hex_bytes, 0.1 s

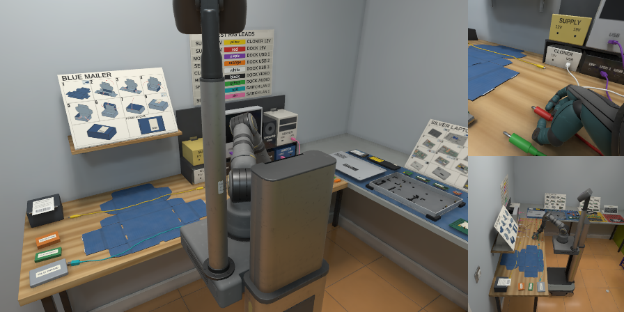R 2 757 1201, -50 82 -29, -50 1 87, 10, tips 14 23 90, 15 56 91, 5 36 61. Base. Camera 753, 0 40 92, 100 1 0

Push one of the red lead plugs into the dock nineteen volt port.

7FB7FF806800800800FFF7FB7C58137F383881B80080080F800800800
